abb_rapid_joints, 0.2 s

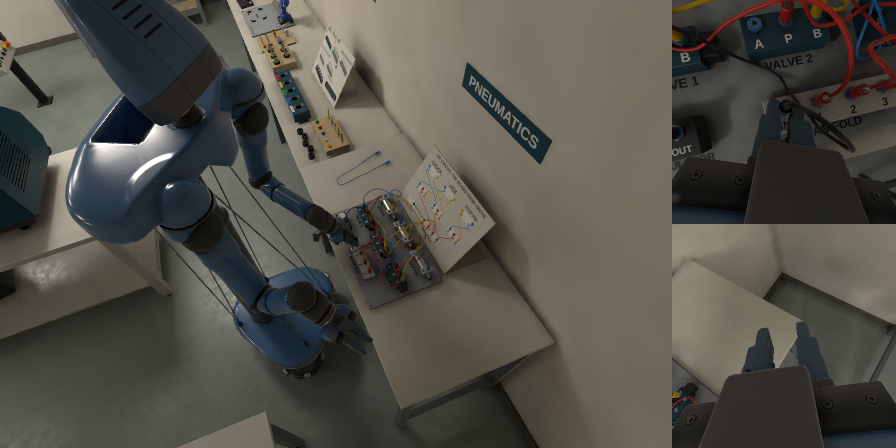R joints 20 5 140 0 -95 0, 504 -372 1137, 72 -26 -65, -34 -94 0, 26. L joints -33 -21 119 -23 -71 42, 395 112 872, 57 8 -82, 13 -99 -1, 12. Torso joints 736. Base. Camera 576 -658 2134, -17 55 -82, 98 16 -10
T_ROB_R: MoveAbsJ [20.4,5.2,139.9,0.3,-95.3,-0.1], vmax, fine, tool0;
T_ROB_R: g_MoveTo 26.4;
T_ROB_L: MoveAbsJ [-32.7,-21.2,118.9,-23.3,-71.1,42.4], vmax, fine, tool0;
T_ROB_L: g_MoveTo 11.6;
Set_torso [736.2];
Set_base [0.0,0.0,0.0];

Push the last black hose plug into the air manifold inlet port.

T_ROB_R: MoveAbsJ [20.3,5.2,139.8,0.2,-95.2,-0.1], vmax, fine, tool0;
T_ROB_L: MoveAbsJ [-32.6,-21.3,117.5,-23.3,-69.6,42.8], vmax, fine, tool0;
T_ROB_L: g_MoveTo 0.4;
